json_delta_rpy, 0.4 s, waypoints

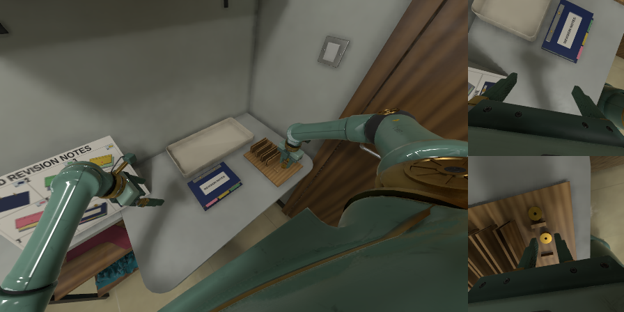R 393 -515 43, 0 0 -100, -99 -13 0, 33. L 478 81 186, 15 -41 -90, -95 -30 -2, 110. Base. Head -31 50. Camera 110 -40 681, 55 -33 -77, -51 -86 0

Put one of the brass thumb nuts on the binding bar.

{"right": {"position": {"x": 0.2, "y": 1.4, "z": -19.6}, "rotation": {"roll": -0.2, "pitch": 0.7, "yaw": 0.0}}, "left": {"position": {"x": -0.1, "y": 0.0, "z": 0.0}}}
